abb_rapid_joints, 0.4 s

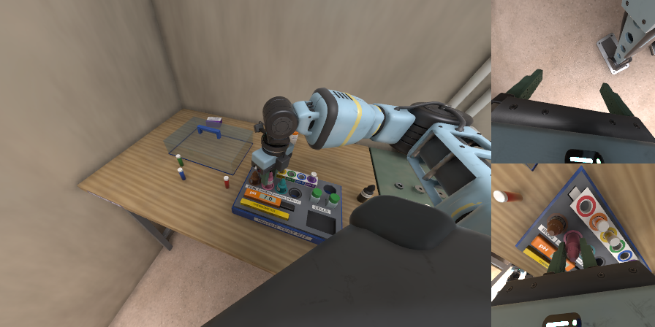R joints 111 57 -82 119 86 -93 -128, 448 -255 876, 0 1 -100, 17 -98 -1, 26. L joints -16 8 -5 66 -55 0 -157, 1 290 350, 33 -2 -94, -63 -75 -21, 110. Torso joints 366. Base. Camera 200 -39 1269, 62 -33 -71, -48 -88 0
T_ROB_R: MoveAbsJ [111.2,56.7,-81.7,119.2,86.2,-92.7,-128.0], vmax, fine, tool0;
T_ROB_R: g_MoveTo 25.8;
T_ROB_L: MoveAbsJ [-15.7,8.2,-5.3,65.8,-55.0,-0.2,-156.8], vmax, fine, tool0;
T_ROB_L: g_MoveTo 110.0;
Set_torso [366.3];
Set_base [0.0,0.0,0.0];

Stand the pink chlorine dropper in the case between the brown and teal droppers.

T_ROB_R: MoveAbsJ [110.8,56.7,-84.7,118.8,84.5,-90.0,-128.3], vmax, fine, tool0;
T_ROB_R: g_MoveTo 22.9;
T_ROB_L: MoveAbsJ [-15.8,8.3,-5.4,65.9,-54.9,-0.3,-156.7], vmax, fine, tool0;
Set_base [0.2,-0.1,0.0];
